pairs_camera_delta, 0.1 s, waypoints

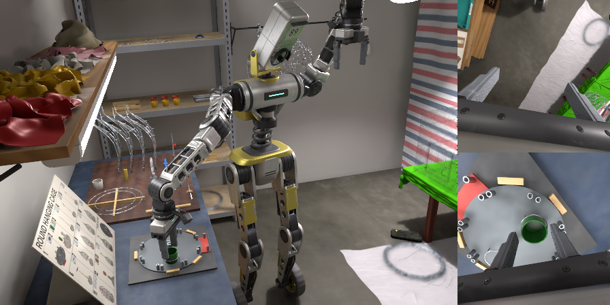R -186 302 1217, 6 92 38, -30 38 -88, 54. L 432 -317 1379, 6 92 38, 89 -22 40, 110. Base. Camera 791, -6 -92 -38

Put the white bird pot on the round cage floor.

R: position x=-31 y=-32 z=+30 rotation rx=+0.1 ry=-0.4 rz=+0.2 | L: position x=+0 y=+0 z=-1 | base forward=+0 left=+0 turn_left=+0.0
